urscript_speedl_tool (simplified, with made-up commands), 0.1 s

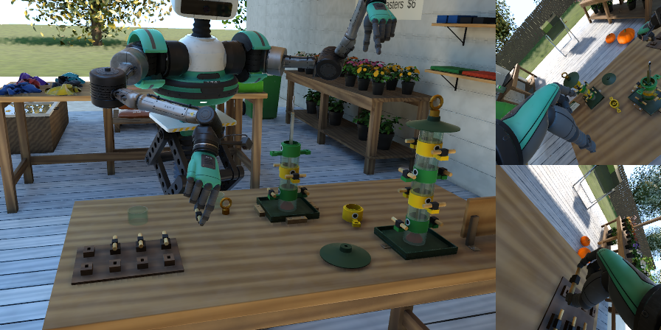R -97 422 931, -27 96 -8, 27 0 -96, 38, tips 15 10 124, 15 83 126, 7 44 65, -10 41 58, -21 41 53. L 368 66 1342, 0 100 0, -7 0 100, 72, tips 15 12 123, 15 -106 124, 6 -43 74, -10 -40 66, -21 -39 60. Base. Camera 546, 1 31 95, 100 -3 0

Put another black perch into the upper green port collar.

right: speedl(in_tool([0.202, -0.042, -0.180, 0.00, 0.00, 0.00]), a=5)
right: rq_move(192)
right: set_thumb([0.000, 0.000, 0.000])
right: set_index([0.000, 0.000, 0.000])
right: set_middle([0.000, 0.000, 0.000])
right: set_ring([0.000, 0.000, 0.000])
right: set_little([0.000, 0.000, 0.000])
left: speedl(in_tool([0.000, 0.000, 0.000, 0.00, 0.00, 0.00]), a=5)
left: rq_move(65)
left: set_thumb([0.000, 0.000, 0.000])
left: set_index([0.000, 0.000, 0.000])
left: set_middle([0.000, 0.000, 0.000])
left: set_ring([0.000, 0.000, 0.000])
left: set_little([0.000, 0.000, 0.000])
set_base([0.000, 0.000, 0.00])
